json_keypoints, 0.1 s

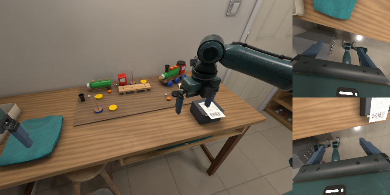R 402 -289 211, 1 -1 -100, 1 -100 1, 110. L 402 289 215, 1 0 -100, 0 -100 0, 110. Base. Head -17 39. Camera 111 -24 542, 74 -22 -63, -29 -96 0
{"right": {"points": [400.8, -287.5, 331.1, 401.9, -223.7, 210.4, 402.6, -353.6, 211.7]}, "left": {"points": [400.8, 288.7, 335.2, 402.2, 223.6, 215.3, 402.4, 353.6, 215.2]}, "base": [0.0, 0.0, 0.000], "head": [-0.289, 0.682]}

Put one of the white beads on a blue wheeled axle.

{"right": {"points": [400.9, -287.5, 331.0, 401.9, -223.6, 210.4, 402.8, -353.6, 211.6]}, "left": {"points": [401.0, 288.5, 335.2, 402.3, 223.5, 215.2, 402.5, 353.5, 215.1]}, "base": [0.5, 0.0, -0.002]}
